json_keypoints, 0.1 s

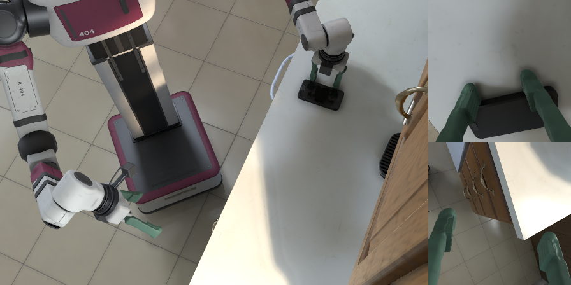R 540 -69 183, 20 47 -86, 93 17 31, 100. L 302 518 17, 5 -4 -100, 70 72 0, 52. Camera 921 54 1355, -38 7 -92, 35 93 -8
{"right": {"points": [516.2, -125.5, 285.5, 484.0, -79.1, 163.8, 596.0, -58.1, 201.3]}, "left": {"points": [296.5, 522.7, 136.4, 327.0, 543.4, 16.7, 277.0, 492.2, 16.5]}}

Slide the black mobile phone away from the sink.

{"right": {"points": [501.5, -142.9, 267.0, 469.6, -85.5, 150.0, 585.0, -80.5, 182.5]}, "left": {"points": [314.0, 498.3, 136.2, 344.8, 518.7, 16.5, 294.8, 467.5, 16.3]}}
